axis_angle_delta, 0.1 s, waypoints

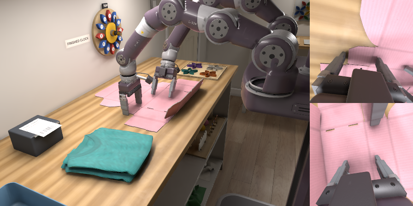R 512 -35 20, 1 48 -88, 100 -2 0, 80. L 575 129 16, 0 -8 -100, -2 -100 8, 94. Base. Camera 46 940 492, 41 -80 -43, -89 -45 -3

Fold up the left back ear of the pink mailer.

right position: -0.1 0.0 -1.0; rotation: -0.72 -0.28 0.63 0.6; gripper: 8.0
left position: 0.0 0.0 -0.3; rotation: -0.71 0.71 -0.02 0.4; gripper: 9.4
base: 0.0 0.0 0.0
